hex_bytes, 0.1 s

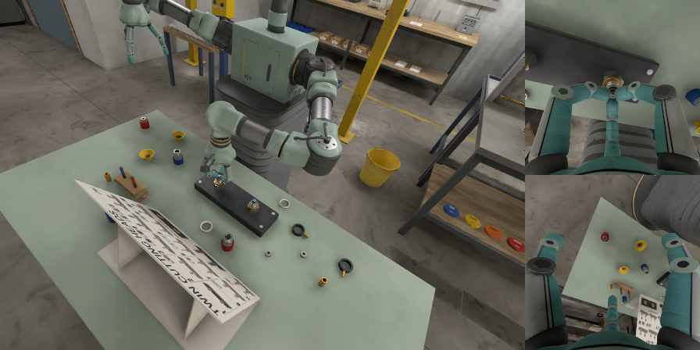R -390 375 941, 0 100 0, 80 0 -60, 142, tips 0 -82 147, 71 41 147, -71 41 147. L -63 607 572, -1 100 0, -99 -1 -16, 8, tips 0 13 132, 10 -6 132, -10 -6 132. Base. Camera 685, 10 71 70, 99 -13 0

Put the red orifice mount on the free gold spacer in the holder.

8008008008008008000008008008008008008008008008007FC7FC7E0800800800FFF800800800800800800800800800800800800
